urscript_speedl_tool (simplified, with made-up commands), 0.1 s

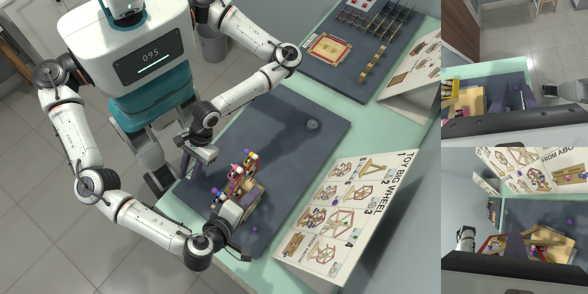R 59 786 263, 54 50 68, -31 87 -39, 0. L -154 892 350, -31 87 -39, -78 0 62, 32. Base. Camera 972, -4 89 46, 100 5 0

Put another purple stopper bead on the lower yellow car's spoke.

right: speedl(in_tool([0.000, 0.000, 0.000, 0.00, 0.00, 0.00]), a=5)
right: rq_move(255)
left: speedl(in_tool([-0.043, 0.004, 0.080, 0.00, 0.00, 0.00]), a=5)
left: rq_move(191)
set_base([0.000, 0.000, 0.00])
